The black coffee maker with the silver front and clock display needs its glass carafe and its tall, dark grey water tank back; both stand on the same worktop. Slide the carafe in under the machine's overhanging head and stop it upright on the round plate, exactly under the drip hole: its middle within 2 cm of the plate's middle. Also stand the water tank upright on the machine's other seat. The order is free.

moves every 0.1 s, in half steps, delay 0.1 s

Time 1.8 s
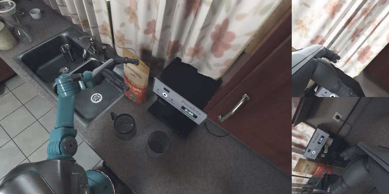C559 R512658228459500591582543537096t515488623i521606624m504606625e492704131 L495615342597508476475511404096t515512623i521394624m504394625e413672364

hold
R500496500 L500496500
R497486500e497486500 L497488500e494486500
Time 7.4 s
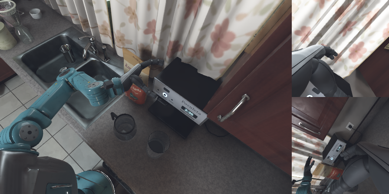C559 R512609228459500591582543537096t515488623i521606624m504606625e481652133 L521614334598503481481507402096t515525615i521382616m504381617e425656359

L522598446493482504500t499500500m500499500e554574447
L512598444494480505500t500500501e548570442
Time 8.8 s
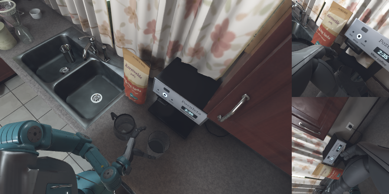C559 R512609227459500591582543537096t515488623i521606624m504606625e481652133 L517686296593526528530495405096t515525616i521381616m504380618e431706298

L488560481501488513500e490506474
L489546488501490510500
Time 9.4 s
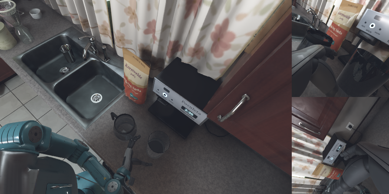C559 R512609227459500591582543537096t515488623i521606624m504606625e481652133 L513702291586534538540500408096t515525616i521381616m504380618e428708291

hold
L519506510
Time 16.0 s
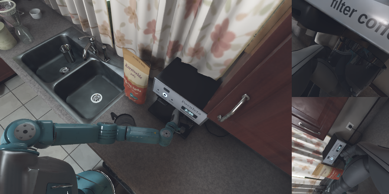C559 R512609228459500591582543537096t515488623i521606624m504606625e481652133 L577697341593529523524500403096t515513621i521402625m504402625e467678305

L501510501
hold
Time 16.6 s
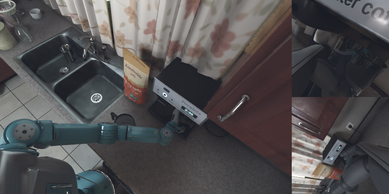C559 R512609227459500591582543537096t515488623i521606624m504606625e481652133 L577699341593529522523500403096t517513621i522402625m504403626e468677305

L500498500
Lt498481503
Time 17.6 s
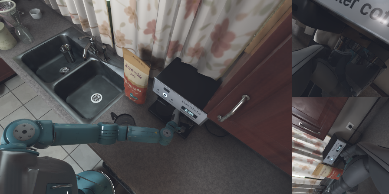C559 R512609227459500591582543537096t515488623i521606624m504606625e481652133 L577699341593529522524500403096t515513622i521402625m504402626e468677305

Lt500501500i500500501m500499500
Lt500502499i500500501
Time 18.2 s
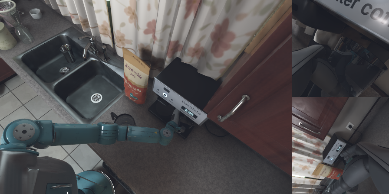C559 R512609227459500591582543537096t515488623i521606624m504606625e481652133 L577699341593529523524500403096t515518619i521398625m504399626e468676305

Lt500509495i500486494m500489496
Lt498504497i500493496
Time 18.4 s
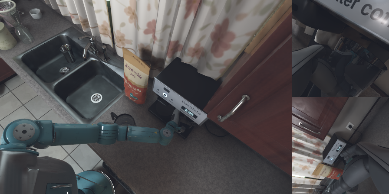C559 R512609227459500591582543537096t515488623i521606624m504606625e481652133 L577699341593529522524500403096t518523617i522390622m504391624e468676305

Lt497499501i500499499m500497498
Lt500496503
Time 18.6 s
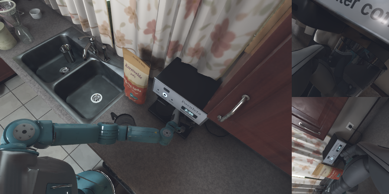C559 R512609227459500591582543537096t515488623i521606624m504606625e481652133 L577699341593529522524500403096t516526615i522386620m504387622e468676305

Lt500496503
Lt500495503
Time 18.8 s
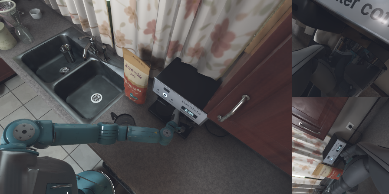C559 R512609227459500591582543537096t515488623i521606624m504606625e481652133 L577699341593529522524500403096t516523617i521387620m504387622e468676305

hold
L499500499t500498501
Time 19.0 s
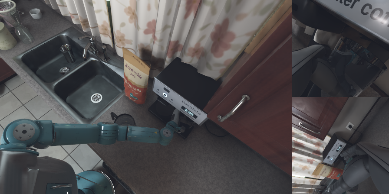C559 R512609227459500591582543537096t515488623i521606624m504606625e481652133 L577699341593529522524500403096t515521619i521387620m504387621e468676305

L483500493500496500500t500499500
L464502484500490500500
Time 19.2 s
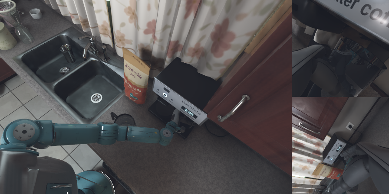C559 R512609227459500591582543537096t515488623i521606624m504606625e481652133 L577699341593529523524500403096t515520619i521387620m504387621e468677305

L445502465500484500500
L435498451500480500500
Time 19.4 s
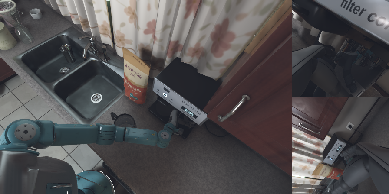C559 R512609228459500591582543537096t515488623i521606624m504606625e481652133 L572699339592529527528500404096t515519619i521387620m504387621e465680305

L427498436500486500500
L425496427t500502499i500499499m500498499
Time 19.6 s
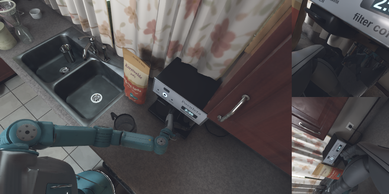C559 R512609227459500591582543537096t515488623i521606624m504606625e481652133 L565699333590529533535499406096t515519619i521387620m504387621e461686304

L415504434t500506497i500493495m500492495
L407512446t501509495i500492494m500491494e429552504
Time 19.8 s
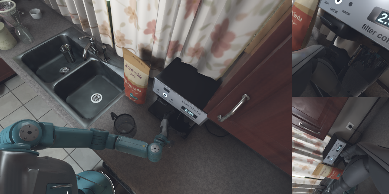C559 R512609227459500591582543537096t515488623i521606624m504606625e481652133 L556698325589529534535499407096t515520619i522386619m504386621e455692302

L401522460t500507496e421548511
L397528468t497504497e419542510
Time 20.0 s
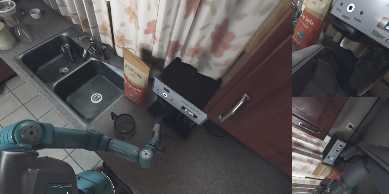C559 R512609227459500591582543537096t515488623i521606624m504606625e481652133 L546700320589529534536499407096t516526616i522380615m504379617e448697302

L395530472501498501500t499501498e416538507
L395530472e417532506
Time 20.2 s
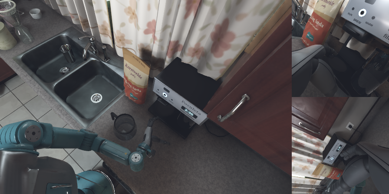C559 R512609227459500591582543537096t515488623i521606624m504606625e481652133 L535703317589530534536499407096t514528614i522379614m504377615e439702303

L395528472499496501500e419526502
L394524474499492501500e418522489
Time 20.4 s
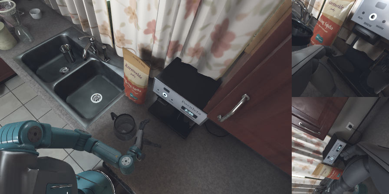C559 R512609227459500591582543537096t515488623i521606624m504606625e481652133 L524706314589530534536500407096t514527614i522379614m504377615e430706304

L392520475500488500500e418520479
L391516476500486500500t502502499e417516469
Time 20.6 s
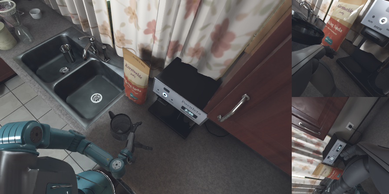C559 R512609227459500591582543537096t515488623i521606624m504606625e481652133 L513708311588531537539499408096t513527614i522379614m504378616e421708303

L392510478500484500500
L392508480501480501500
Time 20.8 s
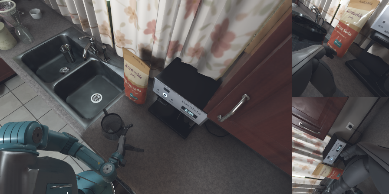C559 R512609227459500591582543537096t515488623i521606624m504606625e481652133 L501710309586531541544499410096t514527614i522379614m504378616e412710301

L392504480501476501500
L392500483499474501500e428498454
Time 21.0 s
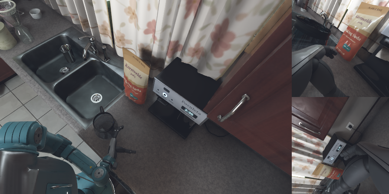C559 R512609227459500591582543537096t515488623i521606624m504606625e481652133 L489711307582532548550499414096t514528613i522379614m504378616e404710298

L393498490499472501500m500500499e421492441
L392496499500470500500e419484438
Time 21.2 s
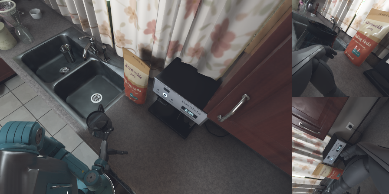C559 R512609227459500591582543537096t515488623i521606624m504606625e481652133 L477710306577533555558499419096t514528613i522379614m504378616e397710293

L397496516500466500500
L403496532500464500500e452484494
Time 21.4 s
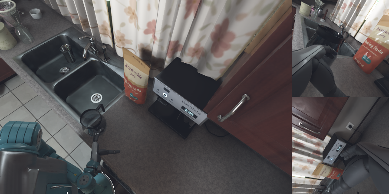C559 R512609227459500591582543537096t515488623i521606624m504606625e481652133 L466710306570533563567499426096t514528613i522379614m504379615e388709287

L418496546499466501500m500498500e461486495
L431498555500468503500e459484475
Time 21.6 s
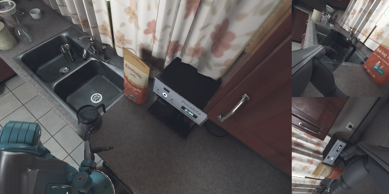C559 R512609227459500591582543537096t515488623i521606624m504606625e481652133 L455709311561533572576499435096t514528613i522379614m504379615e382707286

L448498553500472503500e472486474
L462498547500478500500
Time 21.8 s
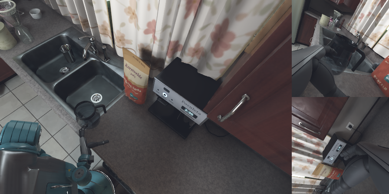C559 R512609228459500591582543537096t515488623i521606624m504606625e481652133 L448709317552534578583500444096t514528613i522379614m504377615e378705283

L476500540500484500500m500501500
L484500530500488500500
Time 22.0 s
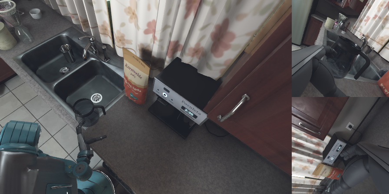C559 R512609227459500591582543537096t515488623i521606624m504606625e481652133 L444709322547534582587499450096t514528613i522379614m504377615e376704282

L492500518
hold
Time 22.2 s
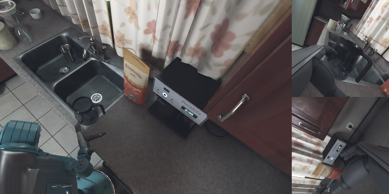C559 R512609228459500591582543537096t515488623i521606624m504606625e481652133 L443709325544534583589499454096t514528613i522379614m504378615e376704283

hold
hold
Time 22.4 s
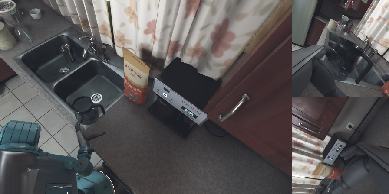C559 R512609227459500591582543537096t515488623i521606624m504606625e481652133 L443709325543534583589499454096t514528613i522379614m504378615e375704283

L489500491500496500500t501505496i500495496m500495496
L475500487500492500500i500494496
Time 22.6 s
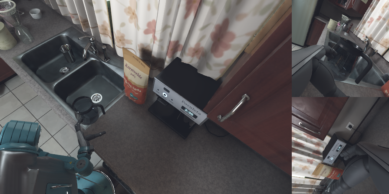C559 R512609227459500591582543537096t515488623i521606624m504606625e481652133 L442709325543534583589499454096t515529613i522379614m504378615e375704283

L462500502500488500500t501503497
L455502524500484500500t500501499
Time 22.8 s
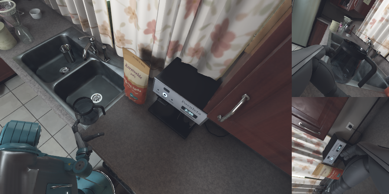C559 R512609227459500591582543537096t515488623i521606624m504606625e481652133 L439709324540534585590500457096t515533610i522374611m504374612e374703282

L453504534500484500500
L454502535500484500500
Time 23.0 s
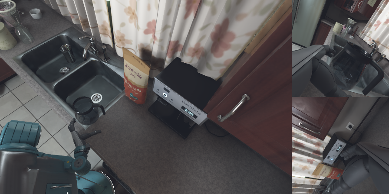C559 R512609227459500591582543537096t515488623i521606624m504606625e481652133 L434709327535534587593499463096t515533609i522373610m504373611e372702282

L458502531500486500500
L466502525500488500500
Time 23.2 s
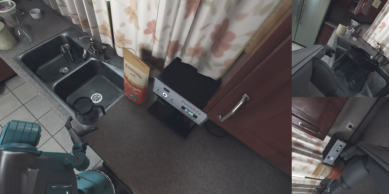C559 R512609227459500591582543537096t515488623i521606624m504606625e481652133 L429710331530534589595499468096t515533609i522373610m504373611e369701283

L473502518500492500500
L481500514501494501500
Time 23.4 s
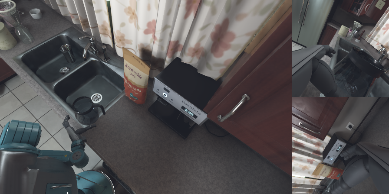C559 R512609227459500591582543537096t515488623i521606624m504606625e481652133 L425710333527534590596499472096t515533609i522373610m504373611e367699283

L491500508
L497500503500498500500
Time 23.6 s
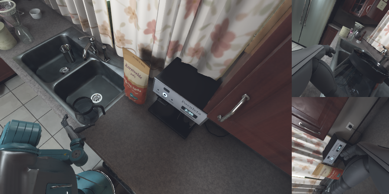C559 R512609227459500591582543537096t515488623i521606624m504606625e481652133 L423710334525534591596500473096t515533609i522373610m504373611e366699284

hold
hold
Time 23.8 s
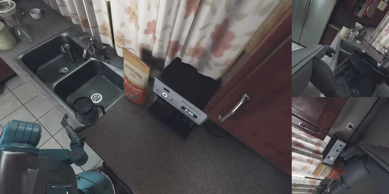C559 R512609227459500591582543537096t515488623i521606624m504606625e481652133 L423710335525534591596500474096t515533609i522373610m504373611e366699284

hold
L507504517t500499501i500501501m500501501e507506496
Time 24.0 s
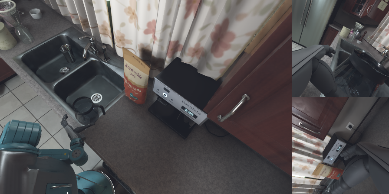C559 R512609227459500591582543537096t515488623i521606624m504606625e481652133 L423710335525534591596500474096t515533609i522373610m504373611e366699284

L513510533i500502501m499500500
L516510539t500496502i499504502m500501500
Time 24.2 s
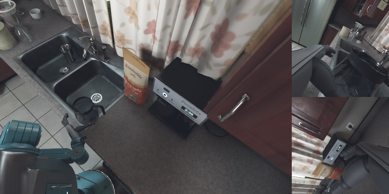C559 R512609227459500591582543537096t515488623i521606624m504606625e481652133 L424711337525534591597500474096t515533610i522373610m504373612e367699283

L512506538t500499501i500501501m500501501e514508507
L510504536e513506499
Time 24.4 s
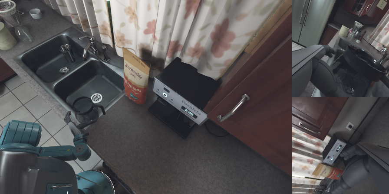C559 R512609227459500591582543537096t515488623i521606624m504606625e481652133 L426711341525534591596500474096t515531611i521376612m504374611e368700285

L509502532t500500501i500502502m500502502e512506495
L508500527t500496503i500505503m500505504e511506501
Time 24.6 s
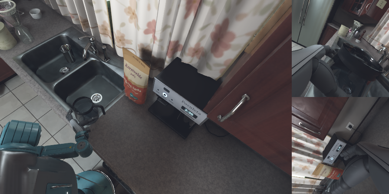C559 R512609227459500591582543537096t515488623i521606624m504606625e481652133 L427712345525534591596500474096t515532611i521375612m504374612e370701285

L507500523
L503500513t500498501m500501500
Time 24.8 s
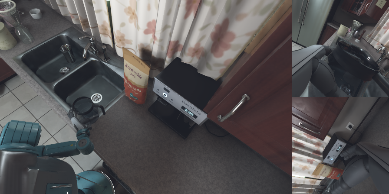C559 R512609227459500591582543537096t515488623i521606624m504606625e481652133 L428712348525534591596500474096t515530613i521378614m504377615e371702285

Lt500497502i500503502m500500499
L500500500t500496502i500503502m500500499
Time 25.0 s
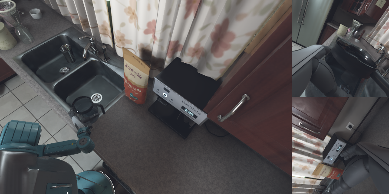C559 R512609227459500591582543537096t515488623i521606624m504606625e481652133 L428712349525534591596500474096t515528614i521380615m504378615e372702285

hold
Lt500496502i500503502m500502502
